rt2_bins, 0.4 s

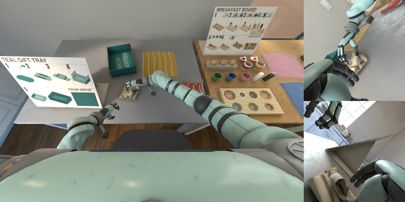R 450 139 835, 0 52 -85, 0 85 52, 37, tips 12 14 104, 18 64 105, 3 64 105. L 277 205 868, 17 -6 -98, -92 34 -18, 36, tips 13 -15 104, 18 -64 105, 3 -64 105. Base. Head 0 60. Camera 93 1 1404, 43 0 -90, 0 -100 0

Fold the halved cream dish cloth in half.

0 127 130 128 101 128 128 143 128 129 128 128 127 128 128 127 128 128 128 128 128 128 128 141 128 128 128 128 128 128 128 128 128 128 128 128 128 128
